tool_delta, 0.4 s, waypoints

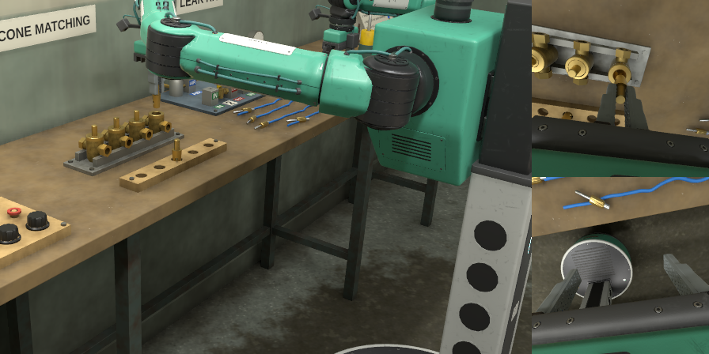R 218 512 1903, 0 100 0, 54 0 84, 110. L -235 526 1729, 0 100 0, 54 0 84, 12. Base. Camera 659, 2 40 92, 100 -6 0

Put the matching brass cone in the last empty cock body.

R500500500 L501499527500500500488 B500500500
